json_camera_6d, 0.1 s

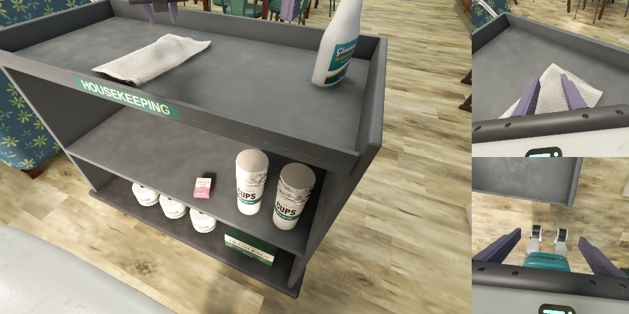R 111 -111 176, 0 69 72, 90 31 -30, 128. L -201 -380 630, -22 -9 97, 96 -19 20, 46. Camera 1139, 0 -69 -72
{"right": {"position": [0.111, -0.111, 0.176], "rotation": [0.431, -0.652, 0.624, 0.902, 0.312, -0.297], "gripper": 0.128}, "left": {"position": [-0.201, -0.380, 0.630], "rotation": [-0.170, -0.977, -0.129, 0.960, -0.194, 0.200], "gripper": 0.046}}

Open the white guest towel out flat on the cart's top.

{"right": {"position": [0.111, -0.111, 0.176], "rotation": [0.431, -0.653, 0.623, 0.902, 0.312, -0.297], "gripper": 0.128}, "left": {"position": [-0.233, -0.368, 0.606], "rotation": [-0.076, -0.994, -0.080, 0.992, -0.084, 0.092], "gripper": 0.052}}
